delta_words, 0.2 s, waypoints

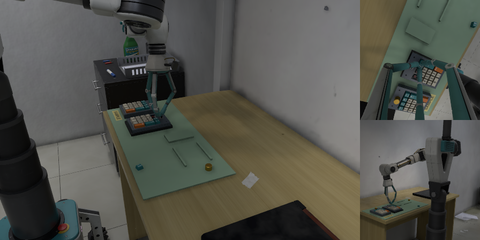R -83 466 941, -1 98 -21, -95 -7 -30, 11, tips 0 -10 198, 12 5 199, -12 5 199. Base. Camera 528, -1 47 88, 100 2 0

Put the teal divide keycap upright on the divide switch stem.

R left 16 down 7 away 28 tipnear 1 ccw 4 tipleft 1 close 11t500501500i495499498m505499499 B500500500
